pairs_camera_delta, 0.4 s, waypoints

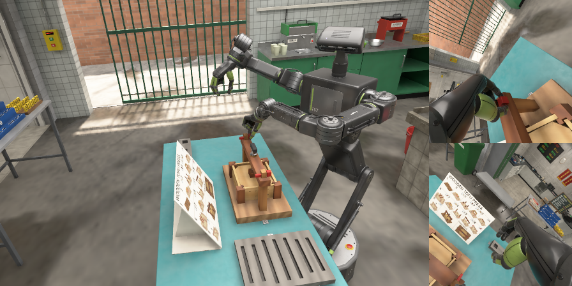R 40 -227 1276, 6 87 49, -95 20 -23, 35, tips 15 22 124, 23 72 125, 6 72 125, -10 40 66, -22 39 59. L 178 -38 1425, -28 86 44, 14 48 -86, 7, tips 15 -31 124, 15 -64 125, 6 -43 74, -10 -40 66, -21 -39 59. Base. Camera 903, -6 -87 -49

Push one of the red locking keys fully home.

R: position x=+0 y=+0 z=+0 grip=-1 thumb thumb_x=+0 thumb_y=-1 thumb_z=+0 index index_x=+0 index_y=+0 index_z=+0 middle middle_x=+0 middle_y=+0 middle_z=+0 ring ring_x=+0 ring_y=+0 ring_z=+0 little little_x=+0 little_y=+0 little_z=+0 | L: position x=-1 y=-1 z=+0 grip=-7 thumb thumb_x=+0 thumb_y=-8 thumb_z=-2 index index_x=+1 index_y=+8 index_z=-2 middle middle_x=+0 middle_y=+0 middle_z=-2 ring ring_x=+0 ring_y=+0 ring_z=-2 little little_x=+0 little_y=+0 little_z=+0 | base forward=+0 left=+0 turn_left=+0.0
